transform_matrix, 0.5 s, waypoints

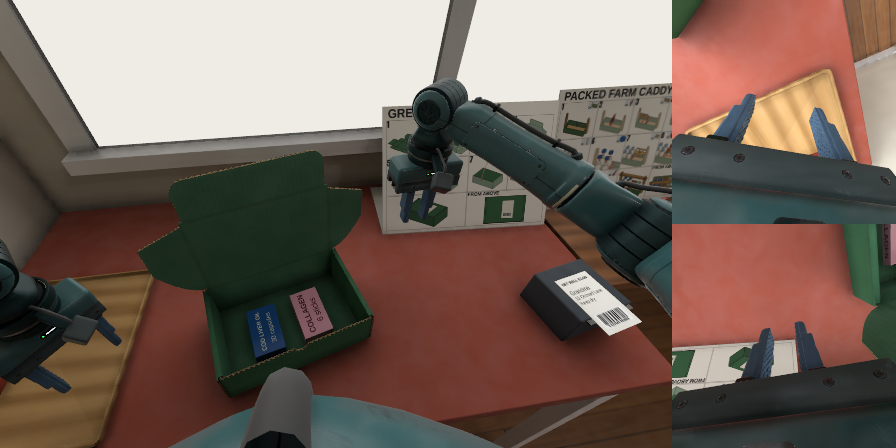R 525 -217 170, -1 1 -100, -10 99 1, 26. L 343 317 117, 0 0 -100, -80 61 0, 65. Base. Head -8 44. Camera 110 -11 570, 71 -10 -70, -14 -99 0
right matrix: -0.995 -0.103 -0.008 0.525 -0.103 0.995 0.006 -0.217 0.008 0.007 -1.000 0.170; gripper: 0.026
left matrix: -0.606 -0.796 -0.003 0.343 -0.796 0.606 0.000 0.317 0.002 0.002 -1.000 0.117; gripper: 0.065
base: 0.000 0.000 0.000
head: -0.136 0.773

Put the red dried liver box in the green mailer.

right matrix: -0.995 -0.103 -0.008 0.525 -0.103 0.995 0.005 -0.217 0.008 0.006 -1.000 0.171
left matrix: -0.322 -0.947 -0.010 0.351 -0.947 0.322 0.001 0.435 0.002 0.010 -1.000 0.098
